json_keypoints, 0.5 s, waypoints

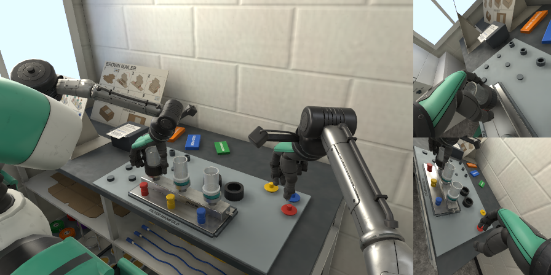R 493 -259 186, 1 0 -100, 75 66 0, 34, tips 15 22 124, 24 71 126, 6 72 125, -10 40 66, -22 39 60. L 491 144 96, 0 0 -100, 0 -100 0, 69, tips 15 -5 125, 21 -89 126, 4 -89 125, -12 -89 121, -28 -90 108. Base. Camera -6 -434 564, 71 54 -45, 59 -80 -2
{"right": {"points": [492.4, -258.7, 305.7, 473.0, -276.9, 185.6, 513.3, -241.1, 185.7], "thumb": [15.3, 22.3, 124.3], "index": [23.5, 71.0, 125.6], "middle": [6.1, 71.5, 124.9], "ring": [-9.7, 39.9, 66.2], "little": [-21.6, 38.8, 59.8]}, "left": {"points": [490.8, 143.9, 216.0, 491.0, 99.8, 95.9, 491.4, 188.4, 96.1], "thumb": [15.0, -5.0, 124.7], "index": [20.6, -88.6, 125.5], "middle": [3.6, -88.6, 125.5], "ring": [-12.2, -88.8, 121.3], "little": [-27.7, -90.0, 108.5]}, "base": [0.0, 0.0, 0.000]}

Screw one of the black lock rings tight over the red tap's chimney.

{"right": {"points": [492.5, -258.6, 305.6, 473.1, -276.7, 185.5, 513.3, -241.0, 185.6], "thumb": [15.3, 22.5, 124.2], "index": [23.6, 70.6, 125.2], "middle": [6.0, 71.2, 124.8], "ring": [-9.6, 39.9, 65.8], "little": [-21.3, 39.2, 59.5]}, "left": {"points": [491.4, 143.8, 216.2, 488.4, 106.6, 96.1, 495.0, 181.4, 96.3], "thumb": [15.1, -9.9, 124.8], "index": [20.6, -81.7, 125.5], "middle": [3.7, -78.9, 125.5], "ring": [-12.2, -79.1, 121.3], "little": [-27.7, -79.6, 109.3]}, "base": [-0.2, 0.0, 0.000]}
